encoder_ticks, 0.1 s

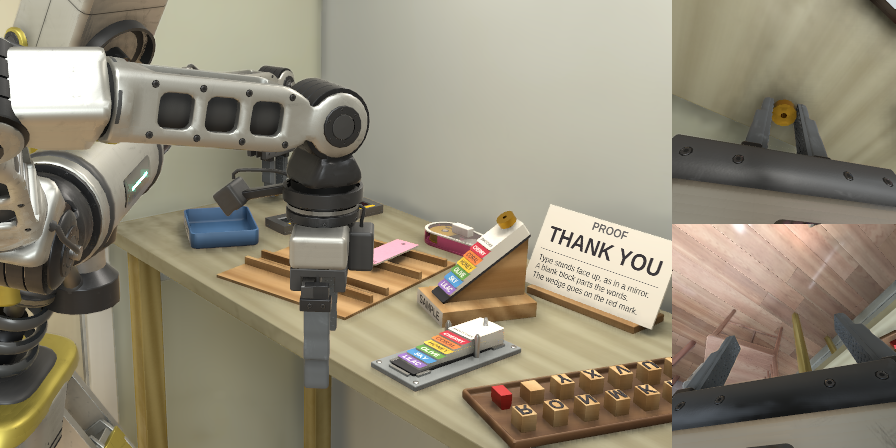R joints -10 129 21 115 -52 80 -147, 351 -306 205, 0 0 -100, 0 100 0, 110. L joints 136 92 -142 30 -86 86 -94, 182 781 25, 0 0 -100, -53 -85 0, 25. Torso joints 310. Base. Camera 411 -1167 608, -5 95 -32, 100 6 1
1931,3521,2283,3362,1458,2956,372,110,3598,3097,433,2393,1071,3025,983,25,310,0,0,2048

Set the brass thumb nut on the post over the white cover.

1931,3521,2283,3362,1458,2956,372,110,3616,3104,500,2400,993,3064,987,20,310,0,0,2048
